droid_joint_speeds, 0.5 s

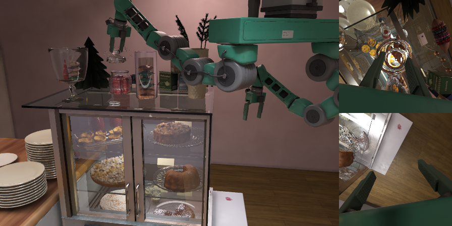R joints -6 -52 87 82 121 152 -63, 358 -180 628, 5 7 -100, 14 -99 -6, 104. L joints 21 89 20 18 135 131 -53, 678 484 986, 37 10 -93, 25 -97 0, 46. Torso joints 627. Base. Camera -815 875 1081, 87 -41 -27, -43 -91 0

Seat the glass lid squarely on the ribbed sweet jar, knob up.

[0.00, 0.00, 0.00, 0.00, 0.00, 0.00, 0.00, 0.00, -0.06, -0.03, -0.11, 0.05, 0.12, -0.15, 0.04, 0.67, 0.000, 0.000, 0.000, 0.000]
